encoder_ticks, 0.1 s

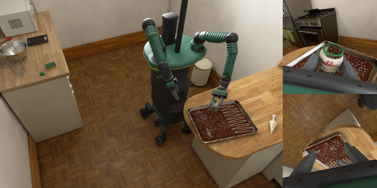R joints 78 25 63 120 7 36 -86, 477 -255 218, 34 35 -87, -85 51 -13, 81. L joints 16 58 21 104 112 46 -12, 627 -9 122, 56 -76 -34, -82 -44 -37, 51. Torso joints 755. Base. Camera 1351 -927 1383, -62 27 -73, 40 92 0
2936,2334,2765,3410,2129,2452,1064,81,2233,2706,2288,3229,3325,2567,1914,51,755,0,0,2048

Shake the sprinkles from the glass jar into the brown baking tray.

2936,2334,2765,3410,2129,2452,1064,81,2169,2736,2278,3163,3408,2532,1794,37,755,0,0,2048
